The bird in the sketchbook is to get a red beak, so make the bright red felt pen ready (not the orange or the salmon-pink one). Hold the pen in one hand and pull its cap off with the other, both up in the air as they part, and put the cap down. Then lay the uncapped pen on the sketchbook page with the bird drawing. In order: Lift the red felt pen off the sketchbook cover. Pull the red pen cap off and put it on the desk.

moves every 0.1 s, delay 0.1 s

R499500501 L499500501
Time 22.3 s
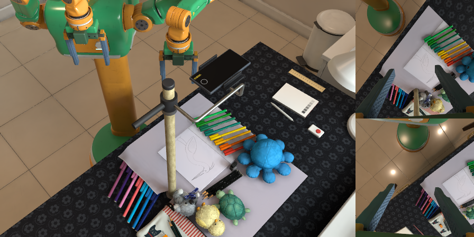C553 R436681440501600500600499497080e392634464 L501700437500600500600500498080e518651484

R499502501 L499502501
R499508501e501508500 L499507501e500508500
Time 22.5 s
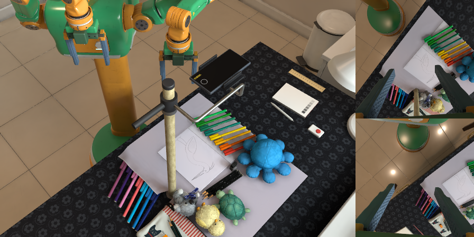C553 R436682439501600500600499497080e392634463 L501701437500600500600500498080e518651484

R498515501e501517500 L499514501e500516500
R498521501e500521500 L499521501e500521500
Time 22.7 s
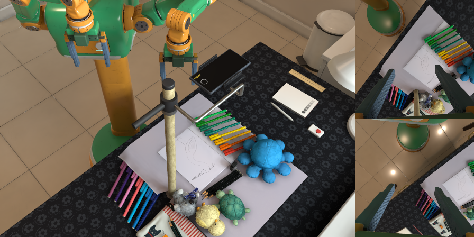C553 R436684439501600500600499497080e392635463 L501703437500600500600500498080e518653484

R499526501e499521499 L499526501e502524500
R499524502e499521499 L499523501e501523500
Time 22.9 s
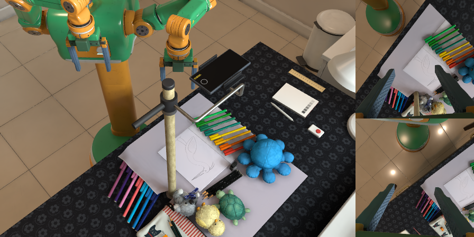C553 R436691439501600500600499497080e392642463 L501710437500600500600500498080e518660484

R499521502e500521499 L499520501e500521500
R499519501e501521500 L499519501e500520500
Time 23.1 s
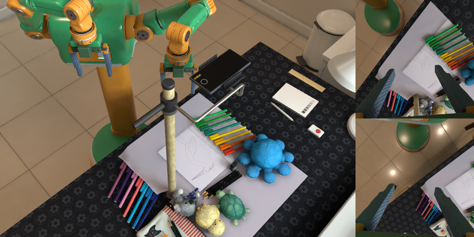C553 R436694440501600500600499497080e392644463 L501713437500600500600500498080e518662484

R499519501e501520500 L499520501e500520500
R499520501e501520500 L499520501e500520500
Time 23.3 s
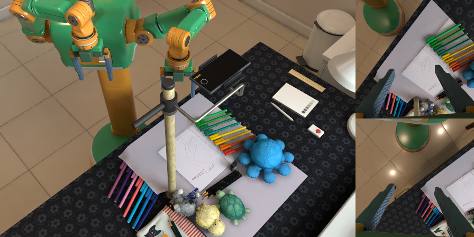C553 R436699439501600500600499497080e392649463 L501718437500600500600500498080e518667484

R499520501e501520500 L499519502e500520500
R499519501e501521500 L499518502e500520500
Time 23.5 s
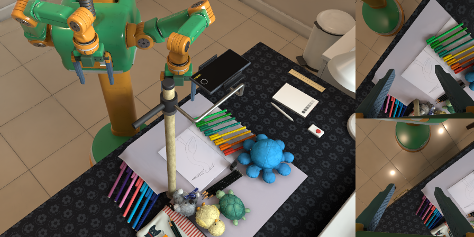C553 R436705439501600500600499497080e392655463 L501723437500600500600500498080e518674484

R499515501e502521500 L499515501e499518500
R499509501e503516501 L499508501e498512499
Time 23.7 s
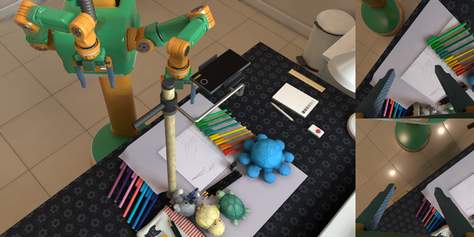C553 R436707439501600500600499497080e392657463 L501726438500600500600500498080e518676484

Re502507501 L499502501
hold
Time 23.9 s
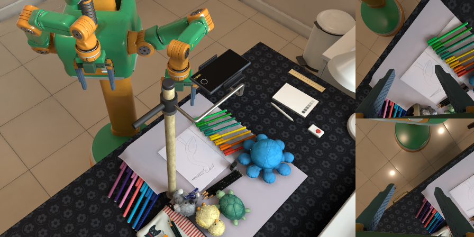C553 R436709439501600500600499497080e392661464 L501728437500600500600500498080e518679484

hold
hold
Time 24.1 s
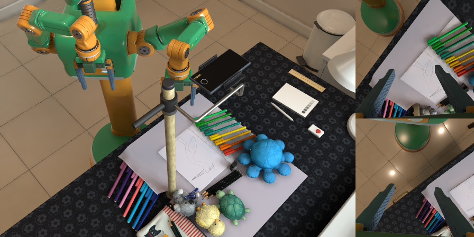C553 R436709439501600500600499497080e392661464 L501728438500600500600500498080e518679484

hold
R500501500501502499500 L506502498501504499460
R502502500502505497500 L513504494502509497460
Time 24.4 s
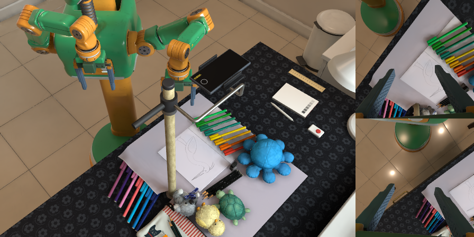C553 R436709439501600500600499497080e392661463 L501728437500600501600500497079e518679484

R504502498503507496500 L520507491502513496460
R505502497504508495500 L524508489502515495465
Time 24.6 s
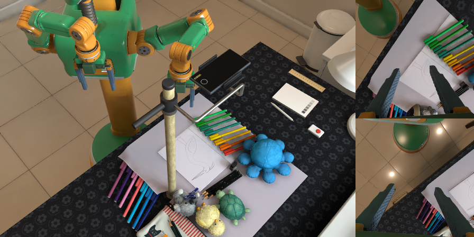C553 R437709439503600502600497493080e392662463 L504728436502600502600498491048e517679483

R506503498504509495500 L526508489503516495500
R506503498503509494500 L526508489503516494500
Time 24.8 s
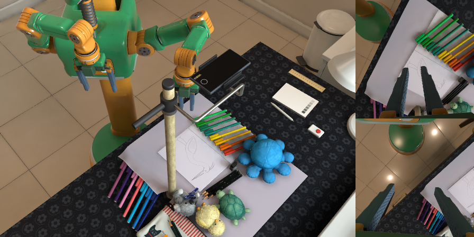C553 R438710438507600505599493486080e392663461 L511731433506600504597495477013e517679479

R505502497503509494500 L526509489502517494500
R505503497504508495500 L526509488502517494500
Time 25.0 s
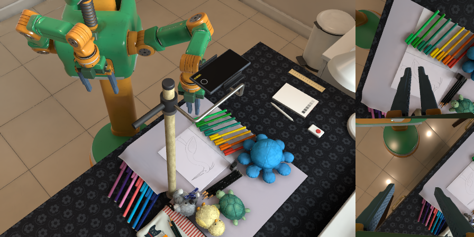C553 R440710437512599507597489479080e391663460 L517733431510599506593492465013e517680477

R506503497504508495500 L526510488503516494500
R506502497504509495500 L527511488503517494500
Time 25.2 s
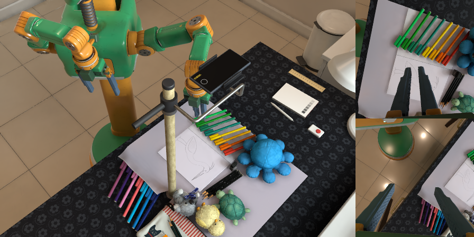C553 R441711436516598510595487472080e390664458 L523735428515599507588490453013e516680474

R505502498504509494500 L527511488502517494500
R505503498504509494500 L527511488502516494500
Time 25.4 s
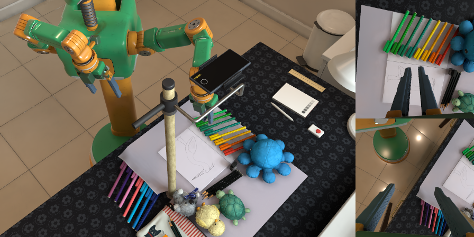C553 R443711435521597512592484465080e389665457 L529738425519598508581488442013e516681471

R505503497504509495500 L526513488502516494500
R506502497504508495500 L526515488502517494500
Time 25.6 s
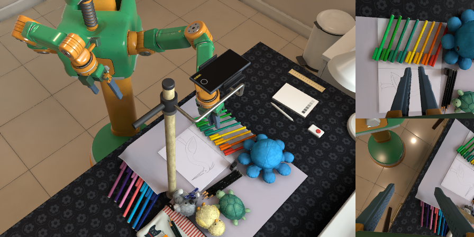C553 R444712435525596513590482460080e389665457 L534740423523597508575487435013e515682470

R506502497503508495500 L527517488502517494500
R505502497503509495500 L526519489502516495500
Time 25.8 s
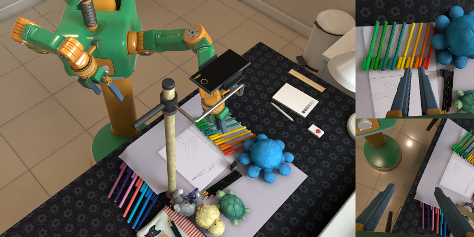C553 R445712434529595514586480453080e388666456 L540743421527596507566486426013e515683467

R504502497503508495500 L523520491502514495500
R504501498503506496500 L519521493501512495500
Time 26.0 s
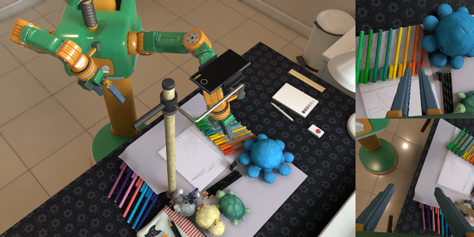C553 R447713433535593514581478446080e386667455 L547748418532595505553487417013e515687464

R503501499502504497500 L512519495500509497500
R501501500501503498500 L507514498500505498500
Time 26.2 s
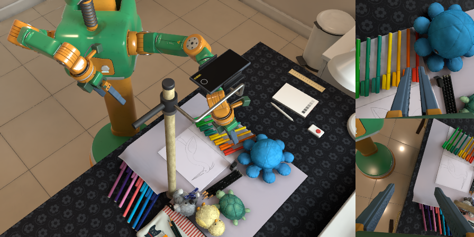C553 R448713432538591515578477442080e386667454 L551753416535593504546486412013e515689462

L503507500
R499500501
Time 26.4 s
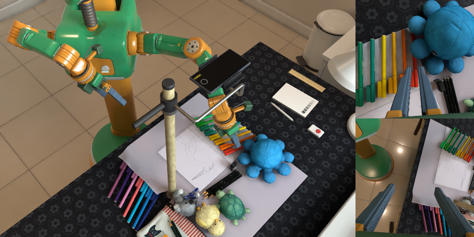C553 R448713432539591515577477441080e385667454 L552756416536593503544486411013e515690462

hold
hold
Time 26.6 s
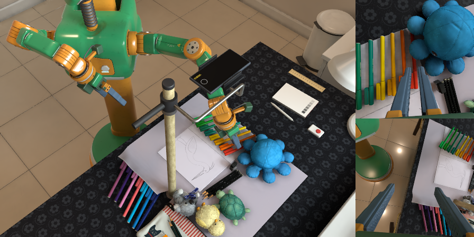C553 R448713432539591515577476440080e385667454 L552756416537593503543486411013e515690462

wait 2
R498500502 L498499502
L497499503
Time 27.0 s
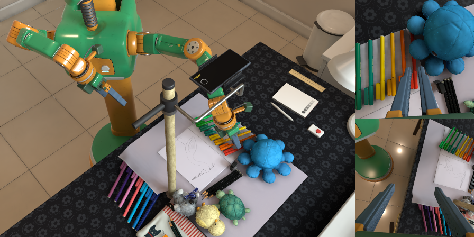C553 R448713432539591515577476440080e385667454 L552756416537593503543486411013e515690462

R498500502
hold
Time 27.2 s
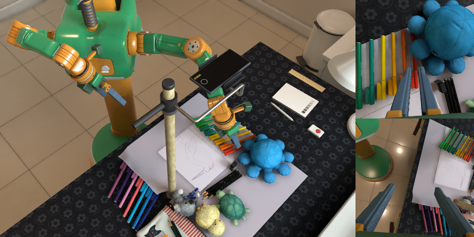C553 R448713432539591515577476440080e385667454 L552756416537593503543486411013e515690463

L499499501
hold
L499500501
L500502501
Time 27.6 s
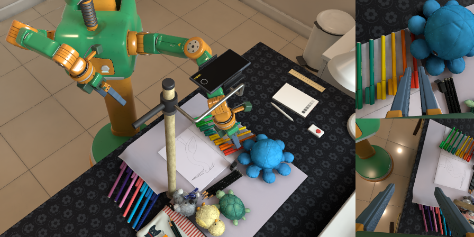C553 R448713432539591515577476440080e385667454 L552756416537593503543486411013e515690463

L501503501
L502504502500501500500
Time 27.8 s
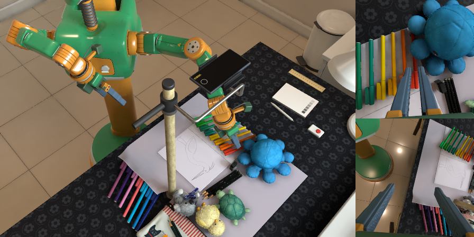C553 R448713432539591515577476440080e385667454 L552756416537593503543486411013e515690462

L502504502
L501504502
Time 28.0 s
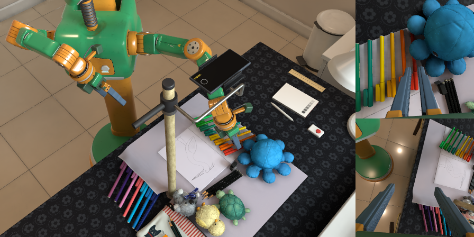C553 R448713432539591515577476440080e385667454 L553758416536593503542486411013e515691462

L501504501
L501504501
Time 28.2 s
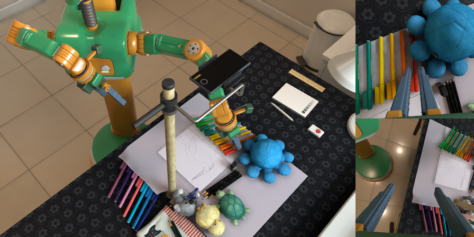C553 R448713432539591515577476440080e385667454 L554759416536593503542486411013e515692462

L501503502500501500500
L501503502
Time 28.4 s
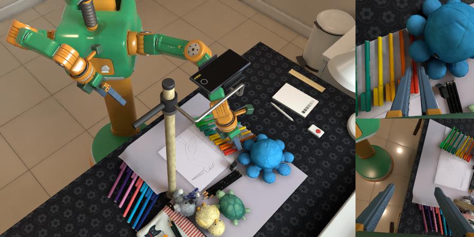C553 R448713432539591515577476440080e385667454 L554760416536593503543486411013e515692462

L501503502
L500503501
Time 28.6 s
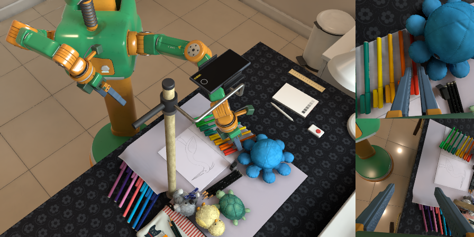C553 R448713432539591515577476440080e385667454 L554760416536593503542486410013e515692462

L500503501
L501503501
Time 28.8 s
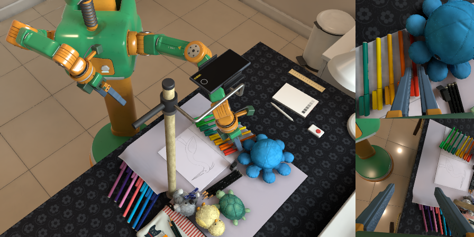C553 R448713432539591515577476440080e385667454 L555761416536593503542486410013e515693461

L501504502
L500504502
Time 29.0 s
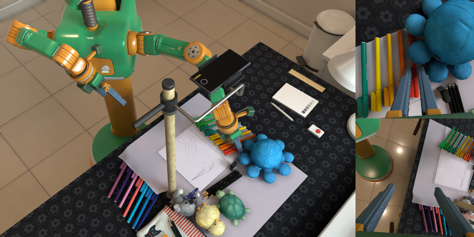C553 R448713432539591515577476440080e385667454 L555762416536593503542486410013e515694461

L500503501
L499503501
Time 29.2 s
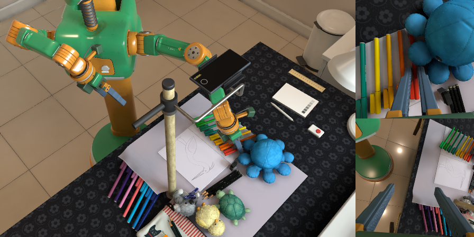C553 R448713432539591515577476440080e385667454 L556763416536593503542486410013e515694461

L499504501
L499499501
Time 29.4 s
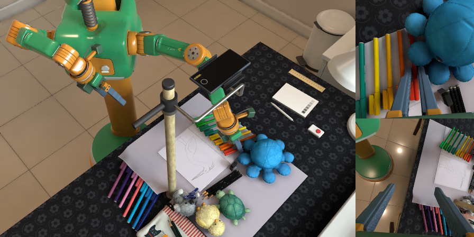C553 R448713432539591515577476440080e385667454 L556764416537593503542486410013e515694461

hold
hold
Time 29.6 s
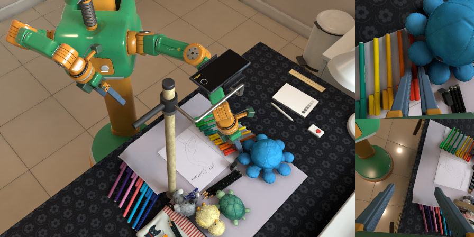C553 R448713432539591515577476440080e385667454 L555764416537593503542486410013e515694461

hold
hold
